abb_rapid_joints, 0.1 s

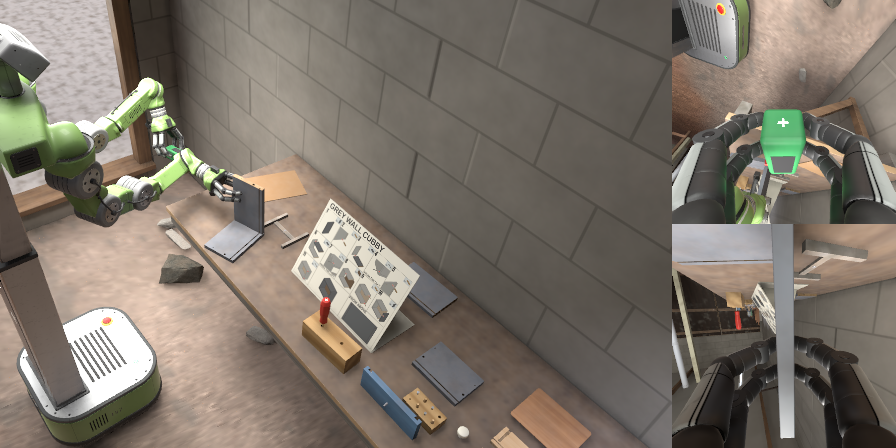R joints -27 19 38 28 -39 -123 50, 614 -202 950, 29 -95 -13, 96 30 0, 8, tips 18 -10 145, 18 13 146, -18 13 146, -18 -10 146. L joints 16 19 40 48 93 -150 -106, 577 221 894, -1 -49 -87, 95 26 -16, 35, tips 19 24 146, 18 -27 145, -18 -26 146, -18 25 146. Torso joints 687. Base. Camera -293 -1588 2340, 53 52 -67, 75 -65 8
T_ROB_R: MoveAbsJ [-26.9,18.6,37.7,27.8,-39.3,-122.6,49.8], vmax, fine, tool0;
T_ROB_R: g_MoveTo 7.6;
T_ROB_R: Set_thumb [18.5,-10.3,145.0];
T_ROB_R: Set_index [18.4,13.4,145.8];
T_ROB_R: Set_middle [-18.4,13.3,146.0];
T_ROB_R: Set_ring [-18.4,-10.3,145.9];
T_ROB_L: MoveAbsJ [16.4,18.8,40.1,48.4,92.7,-150.1,-105.6], vmax, fine, tool0;
T_ROB_L: g_MoveTo 34.6;
T_ROB_L: Set_thumb [18.6,23.7,145.9];
T_ROB_L: Set_index [18.4,-26.9,145.1];
T_ROB_L: Set_middle [-18.4,-26.1,145.5];
T_ROB_L: Set_ring [-18.4,24.6,145.7];
Set_torso [687.3];
Set_base [0.0,0.0,0.0];

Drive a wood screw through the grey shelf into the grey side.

T_ROB_R: MoveAbsJ [-27.0,18.1,38.2,28.2,-39.0,-122.6,49.3], vmax, fine, tool0;
T_ROB_R: g_MoveTo 0.0;
T_ROB_R: Set_thumb [18.5,-11.3,145.0];
T_ROB_R: Set_index [18.4,12.4,145.9];
T_ROB_R: Set_middle [-18.4,12.3,146.0];
T_ROB_R: Set_ring [-18.4,-9.3,145.9];
T_ROB_L: MoveAbsJ [16.5,18.7,40.3,48.3,93.1,-150.2,-105.5], vmax, fine, tool0;
T_ROB_L: g_MoveTo 20.0;
T_ROB_L: Set_thumb [18.3,-14.1,125.2];
T_ROB_L: Set_index [17.4,23.2,116.1];
T_ROB_L: Set_middle [-19.4,24.9,114.5];
T_ROB_L: Set_ring [-19.4,-24.4,115.7];
Set_base [0.0,0.1,0.0];
